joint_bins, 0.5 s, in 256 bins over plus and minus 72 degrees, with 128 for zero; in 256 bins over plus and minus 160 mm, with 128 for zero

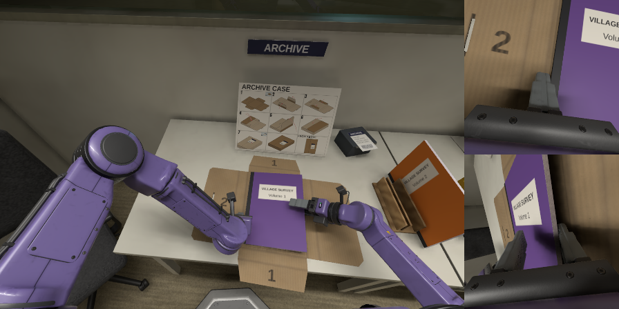R joints 154 132 1 115 69 51 5, 431 -253 40, 48 61 -63, -13 -66 -74, 52. L joints 99 -4 42 110 18 64 119, 409 -45 19, 55 -20 -81, -20 -98 10, 0. Torso joints 756. Base. Head -2 50. Camera 125 -3 717, 64 -3 -77, -4 -100 0

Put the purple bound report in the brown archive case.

121 125 138 126 139 131 117 142 128 128 128 128 128 128 128 0 128 128 128 128 128 128
